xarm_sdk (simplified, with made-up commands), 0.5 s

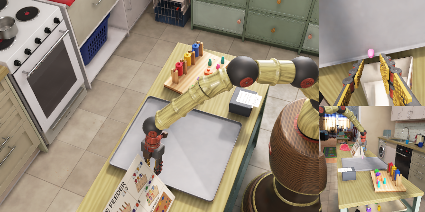R 747 171 86, 8 13 -99, -85 52 0, 38. Base. Camera 557 1011 1580, 9 -63 -77, -100 -6 -7
arm.set_servo_cartesian([746.9, 171.1, 86.3, -180.0, 9.1, -121.5])
arm.set_gripper_position(245)
base.move(0.0, 0.0, 0.0)

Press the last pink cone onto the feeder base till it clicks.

arm.set_servo_cartesian([747.8, 169.2, 81.9, -179.9, 9.1, -121.5])
base.move(-0.1, -0.2, 0.0)
